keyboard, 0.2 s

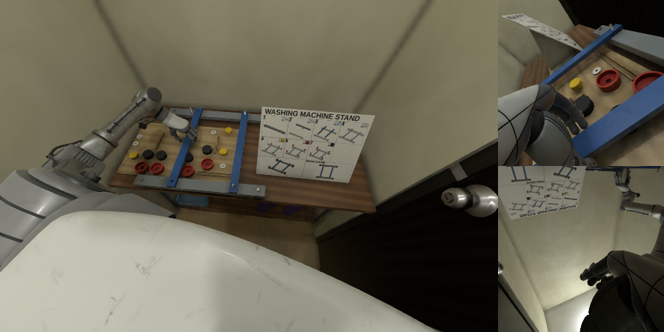R 282 526 -152, 49 -82 28, -60 -9 80, 104, tips 9 -10 133, 25 112 135, 7 113 135, -11 113 131. L -304 659 549, 0 100 0, -99 0 10, 42, tips 14 -22 134, 25 -80 135, 7 -80 136, -12 -80 132. Base. Camera 718, 0 85 53, 100 0 0

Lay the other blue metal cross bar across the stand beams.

L> f4 x1
